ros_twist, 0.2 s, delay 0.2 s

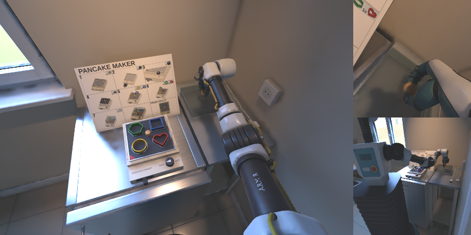R 549 -629 946, -2 0 -100, 92 -38 -2, 24, tips 15 27 124, 24 65 125, 6 67 125, -10 40 61, -21 39 55. Base. Camera 145 -117 1503, 50 -41 -77, -63 -78 0

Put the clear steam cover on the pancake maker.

twist: {linear: {x: -0.132, y: 0.090, z: 0.161}, angular: {x: -0.18, y: 0.38, z: 0.10}}
gripper: {position: 0.010}
thumb: {thumb_x: 0.000, thumb_y: 0.000, thumb_z: 0.000}
index: {index_x: 0.000, index_y: 0.000, index_z: 0.000}
middle: {middle_x: 0.000, middle_y: 0.000, middle_z: 0.000}
ring: {ring_x: 0.000, ring_y: 0.000, ring_z: 0.000}
little: {little_x: -0.002, little_y: 0.005, little_z: -0.007}
cmd_vel: {linear: {x: 0.000, y: 0.000}, angular: {z: 0.00}}
